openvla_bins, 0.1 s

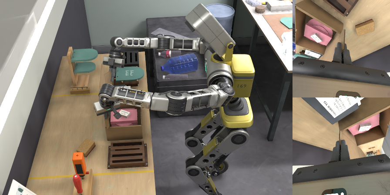R -196 -102 1848, -16 98 9, 94 18 -27, 2. L -188 89 1575, -11 53 84, -91 28 -30, 2. Base. Camera 1277, -4 -77 -64

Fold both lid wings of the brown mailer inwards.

130 129 127 128 135 133 0 130 127 129 128 122 123 0 128 128 128
